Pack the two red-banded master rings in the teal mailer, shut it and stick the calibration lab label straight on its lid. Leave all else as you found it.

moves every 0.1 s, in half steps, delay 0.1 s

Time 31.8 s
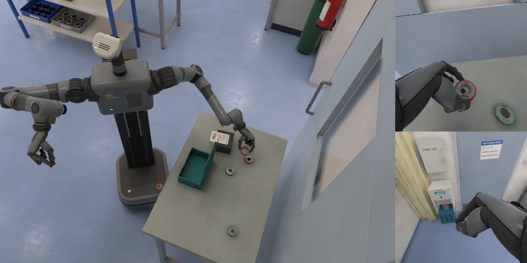C557 R367785394546577455430500428000t515537623i524548624m506544569r487541561e297792481 L590903488488587452401494514030t516485624i526421625m506455564r487458557e509838577

Ri500502500 L419488568504494501500
Ri500502500 L413492558504494501500
Ri500502500 L408494545506494501500e395498528
Ri500502500 L400498531506494501500e391502515
Ri500502500 L397502515504494501500e395500506
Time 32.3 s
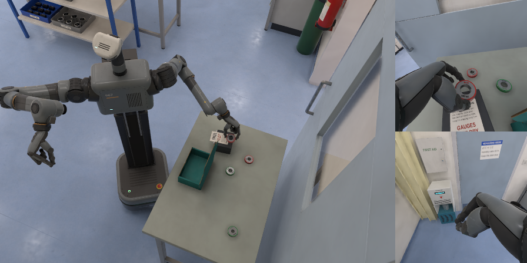C557 R367785394546577455430500428000t515537623i524548624m506544569r487541561e297792481 L568899506492590456400494506030t516485624i526421625m506455564r487458557e484835590

Ri500502500 L396502500504496501500e399500495
Ri500502500 L398506482502496500500e404508481
Ri500502500 L403508465t506474495r500499499e414512473
Ri500502500 L410510448500498502500e443510477
Ri500502500 L419512435498498502500e480506488
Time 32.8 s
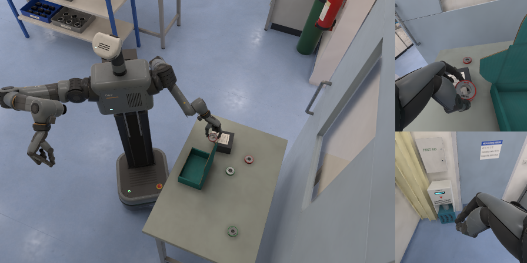C557 R367785394546577455430500428000t515537623i524548624m506544569r487541561e297792481 L541900505495591459400495501030t516485624i526421625m506455564r487458557e455837587

Ri500502500 L431512423493500503500e509514494
Ri500502500 L443514417489500504500t505473494e530524494
Ri500502500 L455514410487500502500e549536487
Ri500502500 L466512406489500502500e567546481
Ri500502500 L475510401487500502500e581550471
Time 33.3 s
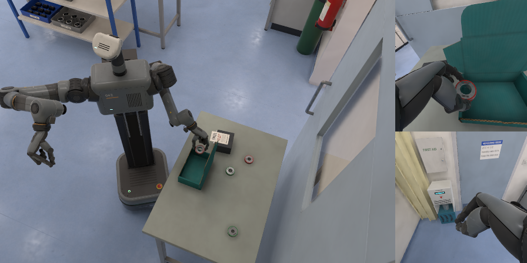C557 R367785394546577455430500428000t515537623i524548624m506544569r487541561e297792481 L523903483495588453400494499030t517485624i526422625m506455564r486457556e458843584

Ri500502500 L481508400487500502500e585552462
Ri500502500 L487504410489500502500e568548454
Ri500502500 L493502423489498502500e546542452
Ri500502500 L495500442491498502500e522530460
Ri500502500 L495498462496500501500e507520473
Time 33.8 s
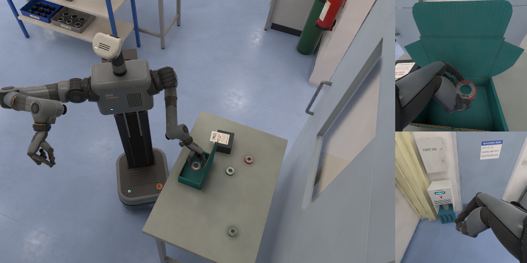C557 R368785394546577455430500428000t515537623i524548624m506544569r487541561e297792481 L518905458495582444400493499030t517485624i526422625m506455564r486457556e476856572

Ri500502500 L495496483e501510486
Ri500502500 L497498495498500500500e498502498
Ri500502500
Ri500502500
Ri500502500
